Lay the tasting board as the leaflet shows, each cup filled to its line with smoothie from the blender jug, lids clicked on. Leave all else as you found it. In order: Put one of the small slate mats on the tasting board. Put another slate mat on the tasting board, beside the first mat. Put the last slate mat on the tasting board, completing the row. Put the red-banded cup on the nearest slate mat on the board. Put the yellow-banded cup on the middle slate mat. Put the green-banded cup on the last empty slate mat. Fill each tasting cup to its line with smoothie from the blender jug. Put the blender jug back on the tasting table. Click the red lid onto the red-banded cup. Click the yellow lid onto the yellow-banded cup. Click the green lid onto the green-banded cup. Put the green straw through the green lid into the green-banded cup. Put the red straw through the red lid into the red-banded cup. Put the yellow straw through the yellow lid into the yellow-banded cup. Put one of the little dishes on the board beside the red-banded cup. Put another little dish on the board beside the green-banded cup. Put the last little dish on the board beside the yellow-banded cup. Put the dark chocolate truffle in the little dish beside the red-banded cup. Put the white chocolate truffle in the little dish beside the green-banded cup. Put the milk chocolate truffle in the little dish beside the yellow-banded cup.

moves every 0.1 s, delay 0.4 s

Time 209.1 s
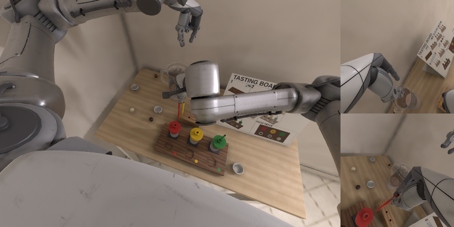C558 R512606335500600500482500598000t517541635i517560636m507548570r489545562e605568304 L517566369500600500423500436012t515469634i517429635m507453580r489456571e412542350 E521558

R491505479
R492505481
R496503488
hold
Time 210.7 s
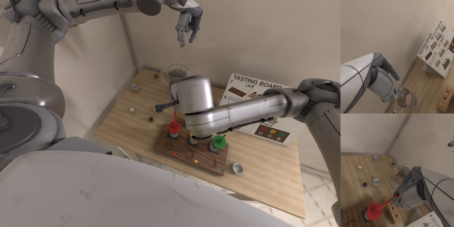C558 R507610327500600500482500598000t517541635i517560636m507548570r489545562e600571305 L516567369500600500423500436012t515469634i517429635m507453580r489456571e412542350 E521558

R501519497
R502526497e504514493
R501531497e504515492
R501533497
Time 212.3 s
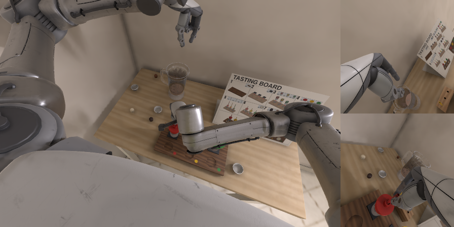C558 R507636326500600500482500598000t517541635i517560636m507548570r489545562e601587297 L516567369500600500423500436012t515469634i517429635m507453580r489456571e412542350 E521558

Rt500499500i500501500
Rt499495499i499505499m500500501
Rt499493499i499508499m500499505r500499504
Rt499493500i499508500m500500505r500499506
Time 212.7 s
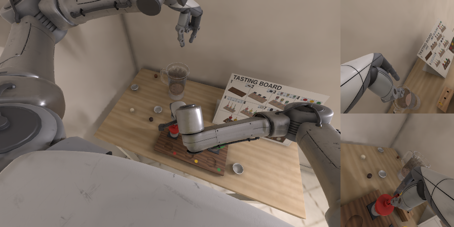C558 R507636326500600500482500598000t517539635i517561636m507548570r489545562e601587297 L516567369500600500423500436012t515469634i517429635m507453580r489456571e412542350 E521558

Rt499496500m500501504r500499506
Rm500498504r500499505
Rm500498504
R500493498m500499504r500500502
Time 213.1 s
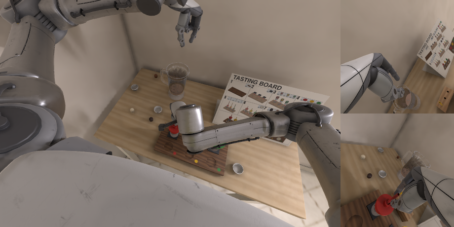C558 R508636326500600500482500598006t516535634i517566635m507548572r489545563e601587297 L516567369500600500423500436012t515469634i517429635m507453580r489456571e412542350 E521558

R500481498i500499500e500487507
R501470501500498500500
R503464505500494500500
R507470513500489500500
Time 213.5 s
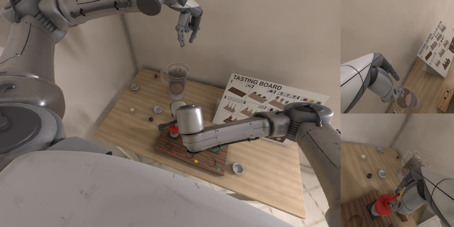C558 R508636326500600500482500598011t515531634i516571636m507546578r489543570e601587297 L516567369500600500423500436012t515469634i517429635m507453580r489456571e412542350 E521558

R511482523500484500500
R515494529500482500500
R515500530500481501500e523477493
R514504530500481501500
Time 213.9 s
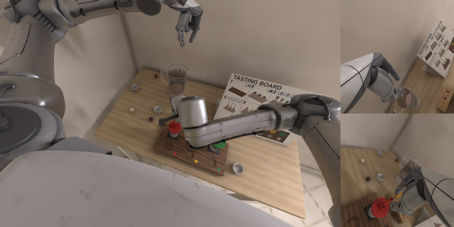C558 R508625327500600500478500598011t515531634i516570636m507547580r489544571e602579300 L516566369500600500423500436012t515469634i517429635m507453580r489456571e412542350 E521558

R514506531500481501500
R514507529500482501500
R513506526500486501500
R509504518501491501500
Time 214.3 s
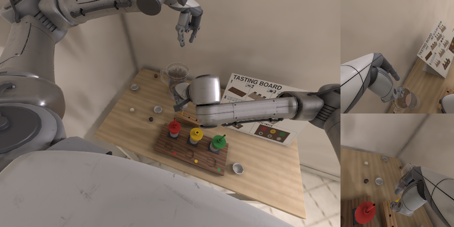C558 R513621338501600500455501589011t515531634i516570636m507547580r489544571e611569299 L516566369500600500423500436012t515469634i517429635m507453580r489456571e412542350 E521558

R505502508
hold
R501499498500500500500
hold
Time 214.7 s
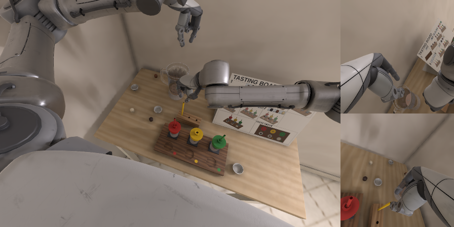C558 R518624351501600499434501575011t515531634i516570636m507547580r489544571e616561298 L516566369500600500423500436012t515469634i517429635m507453580r489456571e411542349 E521558

hold
R501511498
R501522498
R501528497
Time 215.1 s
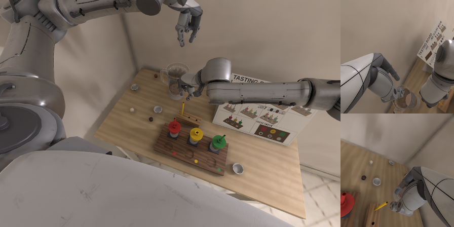C558 R519624353500600500431500573011t515531634i516570636m507547580r489544571e616560298 L516566369500600500423500436012t515469634i517429635m507453580r489456571e411542349 E521558

R500527497
R500525497e496517497
R500521498e497512498
R501512499e498508499
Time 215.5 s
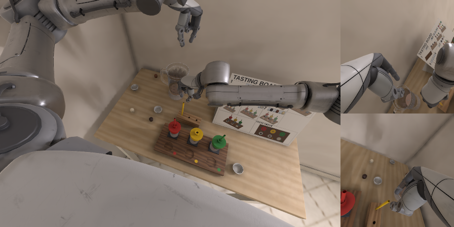C558 R519629353500600500431501573011t515531634i516570636m507547580r489544571e616564298 L516566369500600500423500436012t515469634i517429635m507453580r489456571e412542349 E521558

hold
hold
R500499498
hold
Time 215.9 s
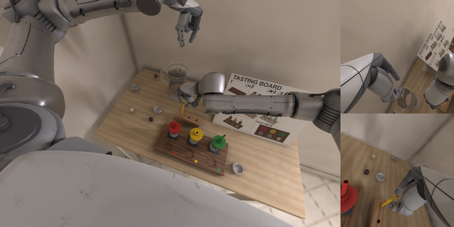C558 R519640353500600500431501573011t515531634i516570636m507547580r489544571e614571296 L516567369500600500423500436012t515469634i517429635m507453580r489456571e411542349 E521558

hold
R500499498
hold
R500499498
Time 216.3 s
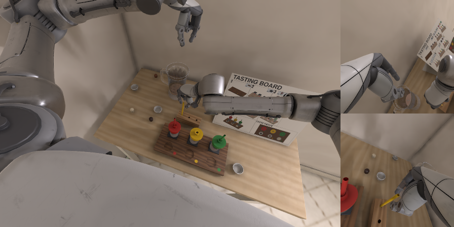C558 R519641353500600500431500573011t515531634i516570636m507547580r489544571e614572296 L516566369500600500423500436012t515469634i517429635m507453580r489456571e411542349 E521558

hold
hold
Rt500501500i500497500
Rt501505500i501494500
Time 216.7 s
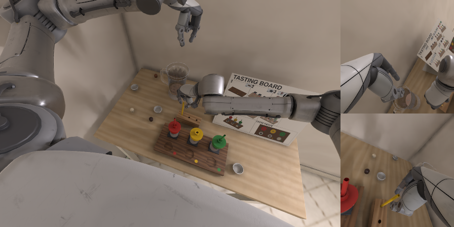C558 R519641353500600500431500573011t515531634i516570636m507547580r489544571e614572296 L516566369500600500423500436012t515469634i517429635m507453580r489456571e411542349 E521558

Ri501494500
Rt501504500i501494500
Rt500504500i500494500
Ri500494500
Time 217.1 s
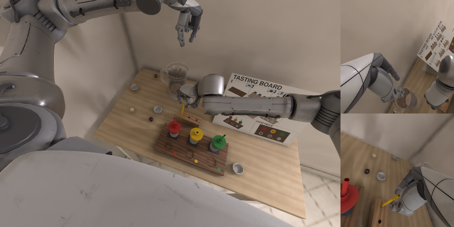C558 R519641353500600500431500573011t515531634i516569636m507547580r489544571e614572296 L516566369500600500423500436012t515469634i517429635m507453580r489456571e411542349 E521558

Rt501504500i501494499
Rt500501500i501497499
Rt500505498i501494498m500500499r500500499
Rt501508497i501492497m500500496r500500497
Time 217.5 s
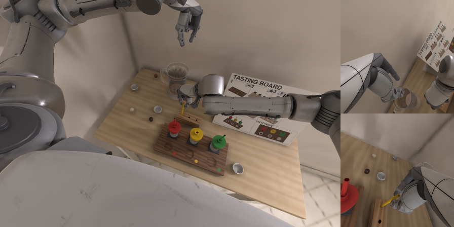C558 R519641353500600500431500573001t516537634i517561636m507547580r489544571e614572296 L516566369500600500423500436012t515469634i517429635m507453580r489456571e411542349 E521558

Rt501507498
Rt501507498m500500496r500500497
R500497498t501507498m500500497r500500497
R500486498t501508498i501493498m500500497r500500497
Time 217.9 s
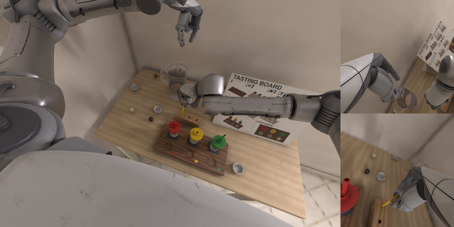C558 R519641353500600500431500573000t516538634i518558636m507547580r489544571e614572296 L516566369500600500423500436012t515469634i517429635m507453580r489456571e411542349 E521558

R501473498t501508498m500500497r500500497
R501461496
R502455493500499500500m500501497r500501498
R502459485500493500500e509462502
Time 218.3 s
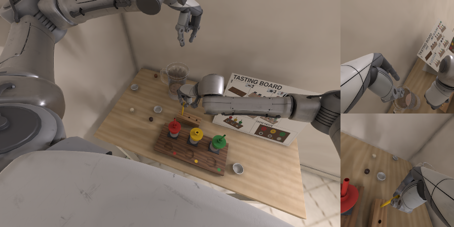C558 R519640353500600500431500573000t517538634i518558635m507547574r489544567e614572296 L516566369500600500423500436012t515469634i517429635m507453580r489456571e411542349 E521558

R504469478500486500500
R505478476500482500500r500501499
R505483476499480500500
R504486476499480500500
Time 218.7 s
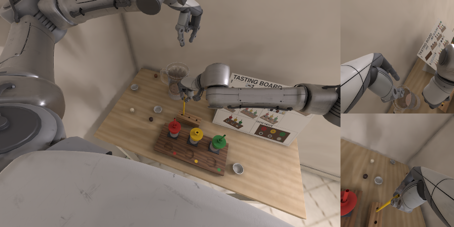C558 R519626351500600500431500572000t517539634i518558636m507547571r489544563e617562297 L516566369500600500423500436012t515469634i517429635m507453580r489456571e411542349 E521558

R504487477499480500500
R504488476499480500500
R504488476499480500500
R504488475500480500500
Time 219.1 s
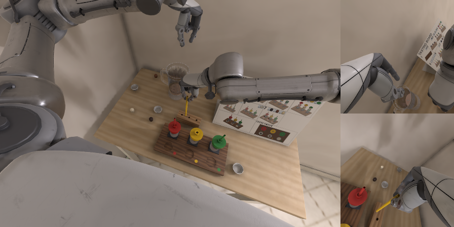C558 R520616343500600501416500554000t517539634i518558636m507548570r489546562e622548296 L516566369500600500423500436012t515469634i517429635m507453580r489456571e411542349 E521558

R504489475499481500500
R505489475499482500500
R504489477499484500500
R502493484499490500500
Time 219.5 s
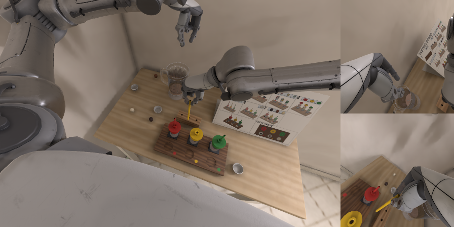C558 R522611333500600500404500528000t517539634i518558636m507548570r489546562e624536293 L516566369500600500423500436012t515469634i517429635m507453580r489456571e411542349 E521558

hold
hold
hold
hold
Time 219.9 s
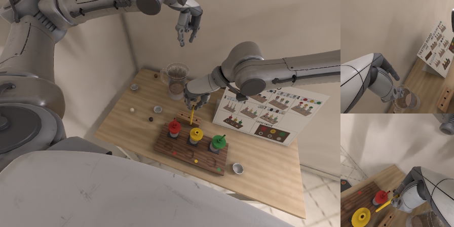C558 R524606324500600501400500502000t517539634i518558636m507548570r489546562e625528291 L516566369500600500423500436012t515469634i517429635m507453580r489456571e411542349 E521558

R506501494e504498496
R513503490
R516504487
R516504487
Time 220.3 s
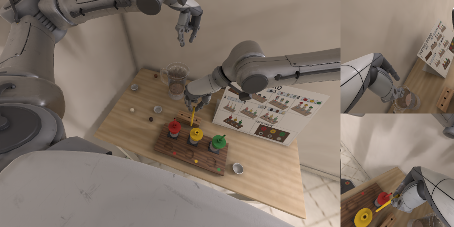C558 R524606322500600500400500499000t517539634i518558636m507548570r489546562e625527291 L516566369500600500423500436012t515469634i517429635m507453580r489456571e411542349 E521558

R515503488
R513503490
R507502494
hold
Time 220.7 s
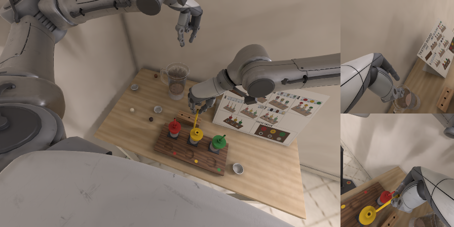C558 R528607320500600500400500499000t517539634i518558636m507548570r489546562e629527288 L516566369500600500423500436012t515469634i517429635m507453580r489456571e411542349 E521558

hold
hold
R500499498
R499499498
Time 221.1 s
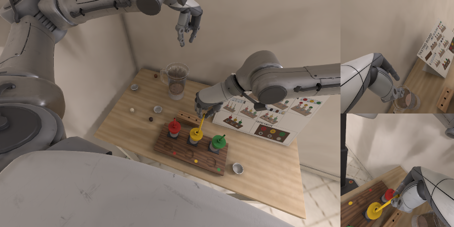C558 R533608316500600500400500499000t517539634i518558636m507548570r489546562e633528284 L516566369500600500423500436012t515469634i517429635m507453580r489456571e411542350 E521558

R497500498
R496500498
hold
R499499498
